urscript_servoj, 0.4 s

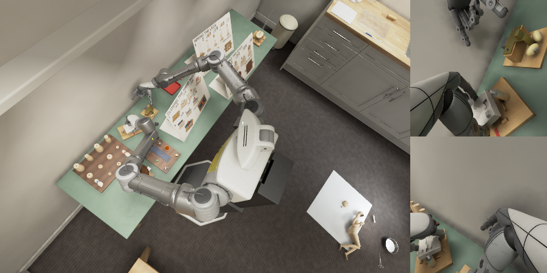R joints 62 52 -88 83 111 -12 17, 707 -175 867, -16 59 -79, 97 26 0, 74, tips 9 -10 133, 17 112 134, 6 47 81, -11 43 72. L joints 61 21 -95 81 15 -64 70, 676 -7 807, 19 32 -93, -89 45 -2, 32, tips 13 -18 134, 16 -84 135, 7 -48 68, -11 -47 60. Torso joints 809. Base. Camera 214 351 2151, 2 -39 -92, -86 -48 19
servoj([1.0790, 0.9115, -1.5290, 1.4490, 1.9415, -0.2105, 0.2880]) # right
rq_move(73) # right
set_thumb([0.009, -0.010, 0.133]) # right
set_index([0.017, 0.112, 0.134]) # right
set_middle([0.006, 0.047, 0.081]) # right
set_ring([-0.011, 0.043, 0.072]) # right
servoj([1.0568, 0.3603, -1.6559, 1.4153, 0.2623, -1.1088, 1.2224]) # left
rq_move(177) # left
set_thumb([0.013, -0.018, 0.134]) # left
set_index([0.016, -0.084, 0.135]) # left
set_middle([0.007, -0.048, 0.068]) # left
set_ring([-0.011, -0.047, 0.060]) # left
set_torso([0.809])
set_base([0.000, 0.000, 0.0000])

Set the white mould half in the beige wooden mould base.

servoj([1.0782, 0.9115, -1.5279, 1.4486, 1.9420, -0.2113, 0.2870]) # right
rq_move(74) # right
set_middle([0.007, 0.047, 0.081]) # right
servoj([1.0549, 0.3650, -1.6553, 1.4187, 0.2589, -1.1072, 1.2232]) # left
rq_move(215) # left
set_thumb([0.013, -0.047, 0.127]) # left
set_index([0.019, -0.055, 0.128]) # left
set_base([0.000, 0.000, 0.0002])
